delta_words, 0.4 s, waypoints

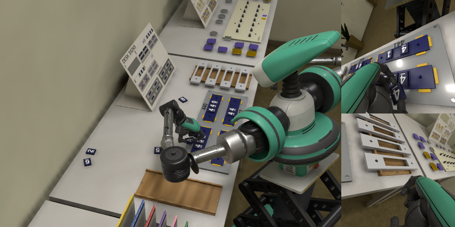R 501 1201 1759, 1 100 -1, -48 1 88, 30, tips 16 16 107, 16 78 107, 6 44 74, -10 40 66, -21 39 60. L 86 1200 1333, -8 99 8, -98 -6 -21, 21, tips 17 -22 107, 17 -70 107, 6 -45 62, -10 -42 56, -22 -42 51. Base. Camera 2023, 0 62 79, 100 0 0

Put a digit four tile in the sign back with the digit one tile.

R right 1 down 1 away 1 tipaway 0 open 1t500500499i500500500m500500500r500500499l500500500 L right 111 down 4 away 1 tipaway 1 cw 24 close 15t500492497i501508497m500500500r500501501l500500500
